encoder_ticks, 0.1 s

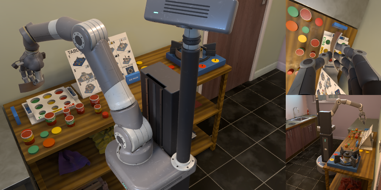R joints 82 24 10 85 -17 64 -14, 259 -626 256, 15 -26 -95, 21 -93 29, 0, tips 0 -14 175, 30 11 178, 0 7 177, -30 13 178. Torso joints 741. Base. Camera 431 657 1010, -43 -67 -60, -82 57 -4
2981,2316,2166,3017,1851,2774,1890,0,0,-14,175,30,11,178,0,7,177,-30,13,178,741,0,0,2048

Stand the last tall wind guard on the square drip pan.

2983,2315,2167,3018,1853,2774,1888,0,0,10,163,30,-5,171,0,-3,172,-30,-1,172,741,-48,0,2048
